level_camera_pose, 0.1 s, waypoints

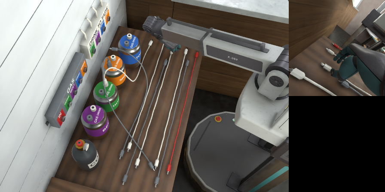R 162 1340 1074, 8 99 8, 96 -6 -26, 27, tips 15 27 122, 24 69 123, 6 69 123, -8 32 78, -18 32 70. Base. Camera 2155, 0 87 49, 100 0 0
R541835519508599508596494474027t500500500i500500500m500500500r500500500l500500500 B500500500

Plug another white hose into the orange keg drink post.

R541840521508599508596495474027m499501500r500500499l501500499 B501500500
